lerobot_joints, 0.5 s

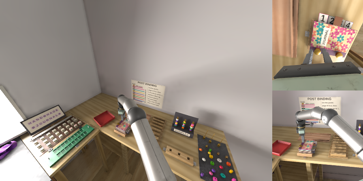R joints -15 60 -1 51 1 69 124, 714 180 81, 0 0 -100, -94 33 0, 33. Torso joints 476. Base. Camera 23 139 737, 88 -11 -46, -12 -99 0
{"j1.pos": -15.3, "j2.pos": 60.5, "j3.pos": -0.8, "j4.pos": 50.9, "j5.pos": 0.6, "j6.pos": 68.7, "j7.pos": 124.2, "grip.pos": 30, "t1.pos": 475.6, "forward.pos": 0.0, "left.pos": 0.0, "turn_left.pos": 0.0}

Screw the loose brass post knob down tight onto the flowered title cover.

{"j1.pos": -9.9, "j2.pos": 60.8, "j3.pos": 12.2, "j4.pos": 51.5, "j5.pos": -11.6, "j6.pos": 68.5, "j7.pos": 67.1, "grip.pos": 30, "t1.pos": 474.3, "forward.pos": -0.1, "left.pos": 0.1, "turn_left.pos": 0.0}
